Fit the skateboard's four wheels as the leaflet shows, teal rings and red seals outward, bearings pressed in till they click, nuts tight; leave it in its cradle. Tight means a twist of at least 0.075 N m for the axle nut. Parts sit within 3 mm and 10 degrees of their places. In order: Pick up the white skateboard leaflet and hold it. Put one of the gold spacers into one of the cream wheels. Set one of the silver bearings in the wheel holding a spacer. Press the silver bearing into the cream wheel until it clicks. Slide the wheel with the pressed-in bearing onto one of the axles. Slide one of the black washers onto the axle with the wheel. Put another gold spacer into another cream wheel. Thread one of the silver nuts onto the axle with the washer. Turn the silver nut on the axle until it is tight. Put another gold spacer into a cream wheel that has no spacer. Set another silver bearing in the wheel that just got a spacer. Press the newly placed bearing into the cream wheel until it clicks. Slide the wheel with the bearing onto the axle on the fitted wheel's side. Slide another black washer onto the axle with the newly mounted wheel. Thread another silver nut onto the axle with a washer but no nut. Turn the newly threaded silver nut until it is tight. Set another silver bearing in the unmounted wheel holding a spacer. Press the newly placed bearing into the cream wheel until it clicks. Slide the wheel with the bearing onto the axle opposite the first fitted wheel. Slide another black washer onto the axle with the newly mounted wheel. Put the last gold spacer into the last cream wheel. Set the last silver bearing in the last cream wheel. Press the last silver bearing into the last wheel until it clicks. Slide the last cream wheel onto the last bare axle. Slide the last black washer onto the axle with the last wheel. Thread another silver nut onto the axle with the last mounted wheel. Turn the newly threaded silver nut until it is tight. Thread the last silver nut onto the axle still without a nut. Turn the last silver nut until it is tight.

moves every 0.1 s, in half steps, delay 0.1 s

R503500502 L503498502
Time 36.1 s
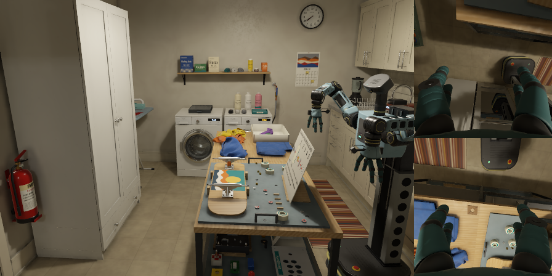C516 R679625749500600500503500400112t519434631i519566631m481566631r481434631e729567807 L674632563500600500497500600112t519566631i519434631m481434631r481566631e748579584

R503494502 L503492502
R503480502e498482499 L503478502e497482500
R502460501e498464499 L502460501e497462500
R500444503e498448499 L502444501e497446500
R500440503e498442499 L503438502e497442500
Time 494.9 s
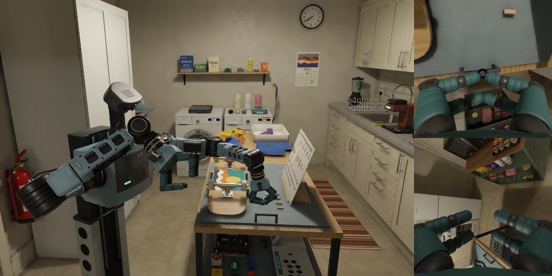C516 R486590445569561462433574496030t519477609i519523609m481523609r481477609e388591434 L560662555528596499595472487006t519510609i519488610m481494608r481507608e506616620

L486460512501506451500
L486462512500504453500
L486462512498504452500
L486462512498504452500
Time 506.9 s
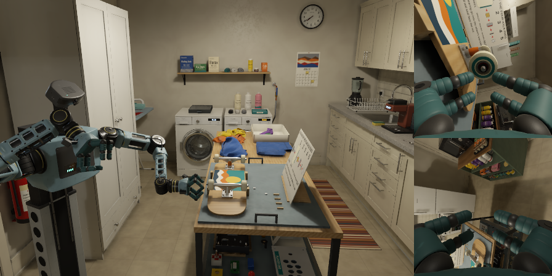C516 R414590483569561462433574495030t519477609i519523609m481523609r481477609e316591471 L494662601600504496503402478025t519520609i519480609m481480609r481520609e424628672

L496484499421460534500
L500484497414456537500e513502472
L500482500413456538500e512498477
R496498502 L500482500413454538500e511496481
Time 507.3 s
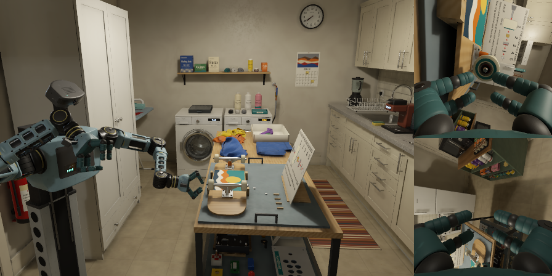C516 R414590483569561462433574495030t519477609i519523609m481523609r481477609e316591471 L494661601597523510521404520025t519520609i519480609m481480609r481520609e426629669

L500482500413454538500
L502482501413454538500
L502482501413456538500
L502482504413456538500
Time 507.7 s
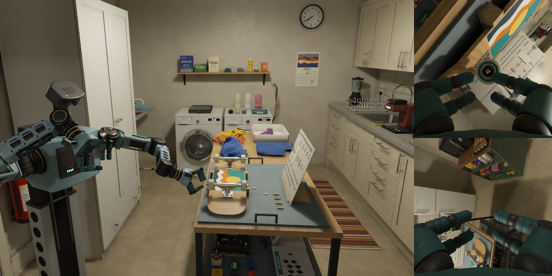C516 R414590483569561462433574495030t519477609i519523609m481523609r481477609e316591471 L494658601583554515527438573025t519520609i519480609m481480609r481520609e427629666

L501484506413456538500
L503484507413456538500
L503484507413456538500
L503484507413456538500
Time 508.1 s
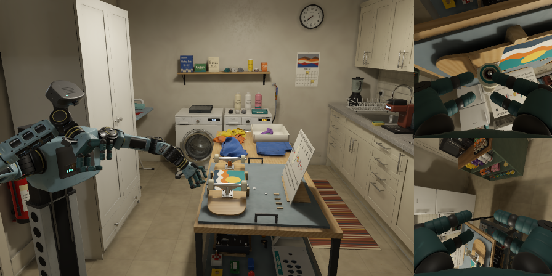C516 R414590483569561462433574495030t519477609i519523609m481523609r481477609e316591471 L494657602568573504516479597025t519520609i519480609m481480609r481520609e426629668

L503484507413456538500
L503486507413456538500e481496536
L503486507413456538500e478500538
L503486507413456538500e474498543
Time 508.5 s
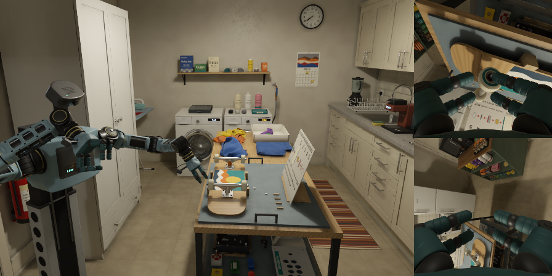C516 R414590483570561462433574495030t519477609i519523609m481523609r481477609e316591471 L495655602550583477486534593025t519520609i519480609m481480609r481520609e423628674

L501488508414454537500e471506541
L501492516429444537500
L500496527446434540500
L504500540473424545500
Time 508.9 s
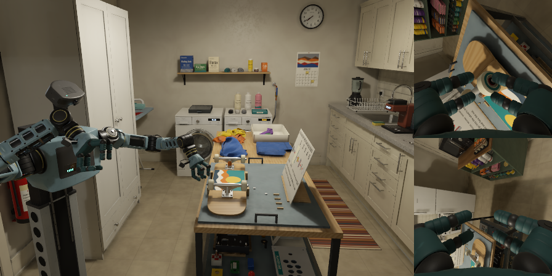C516 R414590483570561462433574495030t519477609i519523609m481523609r481477609e316591471 L495653603543579457456561566025t519520609i519480609m481480609r481520609e420629679

L505506548494418550500
L504508552506414554500
L506510556513412557500
L505510558516412556500
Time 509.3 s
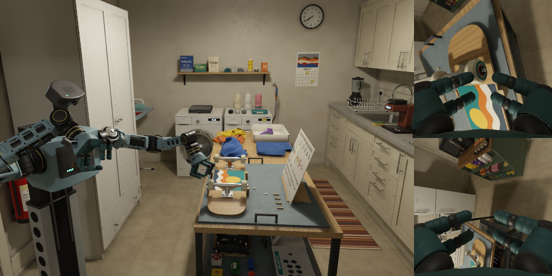C516 R414590483569561462433574495030t519477609i519523609m481523609r481477609e316591471 L496655611537588470417545533025t519520609i519480609m481480609r481520609e421629677

L505508558516412556500
L506510561517412554500
L503516564517414554500
L501538570514430542500
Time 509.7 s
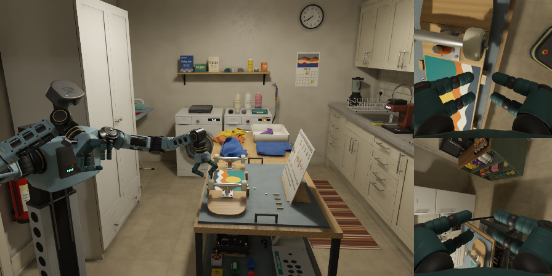C516 R414590483569561462433574495030t519477609i519523609m481523609r481477609e316591471 L497657622512599493402511483025t519520609i519480609m481480609r481520609e428627664

L499560573512450528500
L496568566508470513500
L496558554505484504500
L495536534503492500500
